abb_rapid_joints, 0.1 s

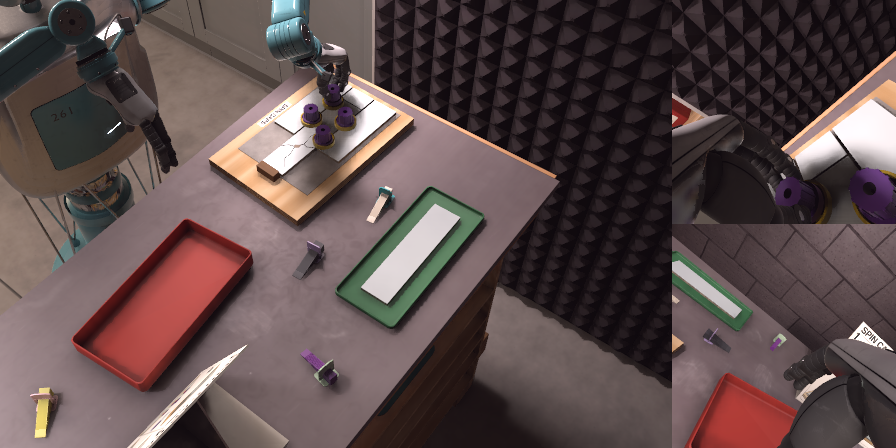R joints 128 18 -79 96 -99 98 -103, 509 -27 249, 0 0 -100, 100 0 0, 96, tips 15 -12 123, 21 106 124, 4 106 125. L joints 131 55 -121 105 83 -111 143, 476 410 68, -1 0 -100, 20 -98 0, 21, tips 15 -28 124, 25 -64 125, 6 -64 125. Torso joints 224. Base. Camera 1371 -375 1130, -47 40 -79, 69 73 -3
T_ROB_R: MoveAbsJ [128.5,17.5,-79.3,95.9,-98.9,98.5,-103.2], vmax, fine, tool0;
T_ROB_R: g_MoveTo 96.0;
T_ROB_R: Set_thumb [15.0,-12.0,123.1];
T_ROB_R: Set_index [21.2,105.6,124.3];
T_ROB_R: Set_middle [4.0,106.3,125.3];
T_ROB_L: MoveAbsJ [131.3,55.5,-121.3,105.0,83.2,-110.8,143.3], vmax, fine, tool0;
T_ROB_L: g_MoveTo 20.6;
T_ROB_L: Set_thumb [15.3,-28.3,124.2];
T_ROB_L: Set_index [24.6,-63.8,124.9];
T_ROB_L: Set_middle [6.1,-64.1,124.6];
Set_torso [224.4];
Set_base [0.0,0.0,0.0];

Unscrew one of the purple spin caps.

T_ROB_R: MoveAbsJ [128.7,17.5,-79.2,95.9,-98.8,98.6,-103.2], vmax, fine, tool0;
T_ROB_L: MoveAbsJ [129.6,51.1,-121.7,95.2,93.1,-114.2,157.3], vmax, fine, tool0;
T_ROB_L: g_MoveTo 5.5;
T_ROB_L: Set_thumb [17.2,-45.5,119.2];
T_ROB_L: Set_index [22.8,-54.7,122.1];
T_ROB_L: Set_middle [5.8,-57.0,122.4];
